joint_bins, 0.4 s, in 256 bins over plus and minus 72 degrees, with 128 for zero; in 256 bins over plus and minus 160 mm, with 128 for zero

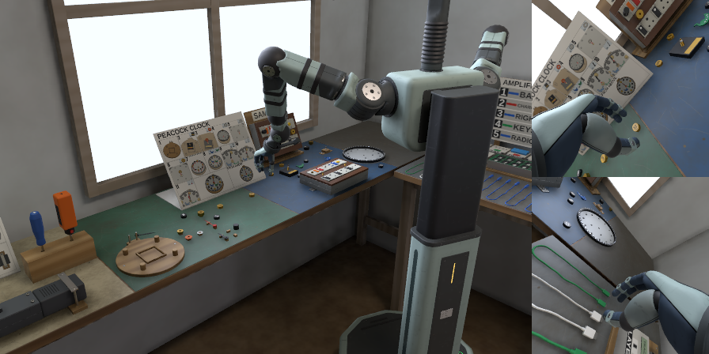R joints 132 41 -30 113 -32 12 -62, 415 -408 116, 1 -1 -100, 98 20 1, 25, tips 13 21 104, 20 58 106, 5 58 105, -8 34 56. L joints 139 53 -11 121 10 33 -31, 414 415 114, 0 0 -100, -92 -39 0, 37, tips 12 -14 104, 20 -64 105, 5 -64 105, -8 -34 56. Torso joints 814. Base. Camera -1131 944 800, 87 -30 -40, -33 -94 -2

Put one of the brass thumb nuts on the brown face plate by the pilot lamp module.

128 128 128 128 128 128 128 80 128 128 128 128 128 128 128 128 128 128 128 128 145 137 90 101 102 96 106 119 128 128 128 128 128 128 128 128 128 128 128 128 128 128 128 128
